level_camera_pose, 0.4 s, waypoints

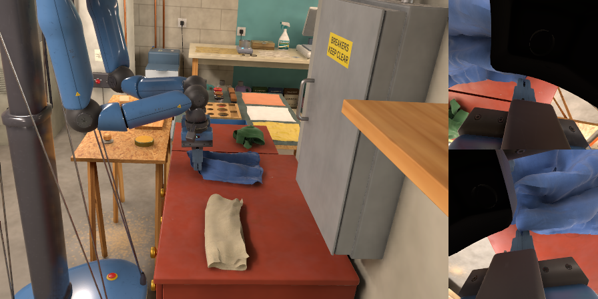R -49 566 1161, 6 100 0, 100 -6 5, 3. L -60 568 1284, 6 100 0, -100 6 -5, 3. Base. Camera 1530, 2 40 92, 100 -6 0
R488642540506600500600494505003 L485642571506600500400506495003 B500500500

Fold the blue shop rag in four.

R488635536512599500599488505001 L486635574511599500401511495000
